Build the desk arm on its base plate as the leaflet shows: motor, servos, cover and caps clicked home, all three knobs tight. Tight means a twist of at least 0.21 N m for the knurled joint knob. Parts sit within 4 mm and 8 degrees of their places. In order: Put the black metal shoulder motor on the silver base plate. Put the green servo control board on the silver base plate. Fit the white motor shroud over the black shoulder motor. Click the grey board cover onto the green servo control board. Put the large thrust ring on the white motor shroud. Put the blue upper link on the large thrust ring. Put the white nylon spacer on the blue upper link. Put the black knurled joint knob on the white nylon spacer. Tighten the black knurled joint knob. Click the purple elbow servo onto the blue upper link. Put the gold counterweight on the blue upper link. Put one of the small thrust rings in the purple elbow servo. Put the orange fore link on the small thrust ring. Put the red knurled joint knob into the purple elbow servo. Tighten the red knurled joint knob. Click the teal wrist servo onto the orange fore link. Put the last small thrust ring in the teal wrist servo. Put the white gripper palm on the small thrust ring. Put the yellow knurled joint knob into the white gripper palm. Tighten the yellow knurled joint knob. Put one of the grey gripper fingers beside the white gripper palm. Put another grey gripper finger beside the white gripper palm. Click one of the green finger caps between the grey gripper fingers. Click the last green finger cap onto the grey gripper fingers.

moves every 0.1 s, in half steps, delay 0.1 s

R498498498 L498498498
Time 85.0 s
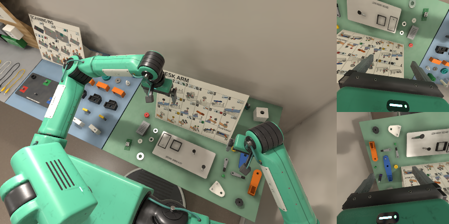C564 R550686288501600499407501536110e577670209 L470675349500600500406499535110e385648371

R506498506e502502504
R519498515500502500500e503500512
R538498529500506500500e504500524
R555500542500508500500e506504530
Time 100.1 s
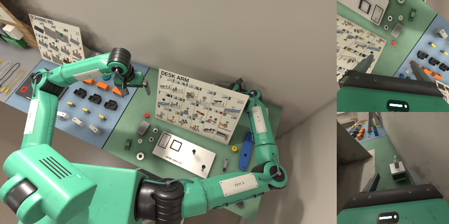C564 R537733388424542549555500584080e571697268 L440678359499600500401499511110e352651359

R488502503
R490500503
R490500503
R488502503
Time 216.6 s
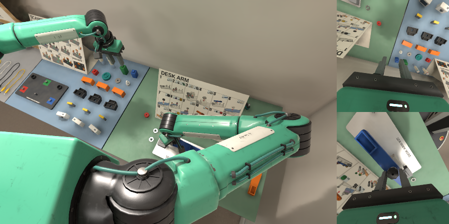C564 R482719312501600500419501442031e562625287 L419665392499600500404499530037e335595358

R498498498500500500496
hold
R498498498500500498496
hold
R498498498502522500500
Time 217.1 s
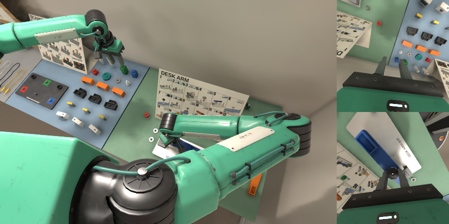C564 R482719312501600500419501442030e562625287 L419665392499600500404499530037e335595358

R498498498502562500500
R498498498500592500500
R498498498500602500500
R498498498500602500500
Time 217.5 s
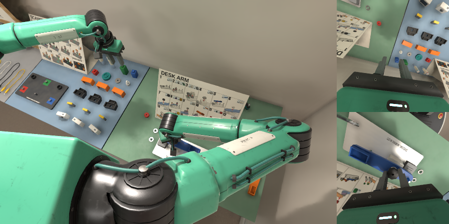C564 R482719312501600500400501494030e562629282 L419665392499600500404499530037e334595358

R498498498500602500500
R498498498500602500500
R498498498502602500500e497518482
R498498498502602500500
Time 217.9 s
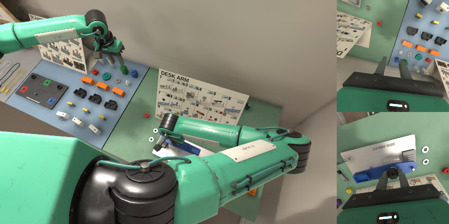C564 R482719312501600500422500563030e562633277 L419665392499600500404499530037e334595358

R498498498500602500500
R496498498500604500500
R496498498500602500500
R496498500500604500500
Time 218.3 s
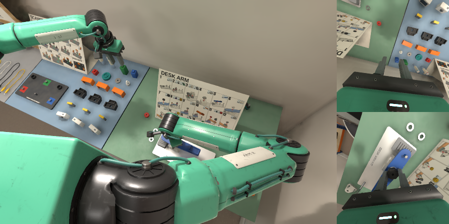C564 R482719312501600500485500599030e561637271 L419665392499600500404499530037e334595358

R496498500500604500500
R496498500500602500500
R496498500502602500500
R496498500502602500500
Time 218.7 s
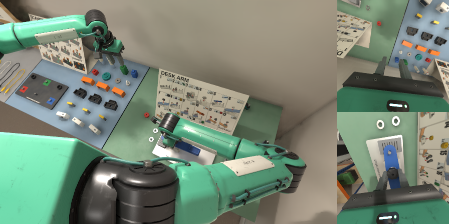C564 R482719312501600500557499582030e559643265 L419665392499600500404499530037e335595358

R496498500502602500500
R496498500502592500500
R496498500502574500500
R498498502500560500500
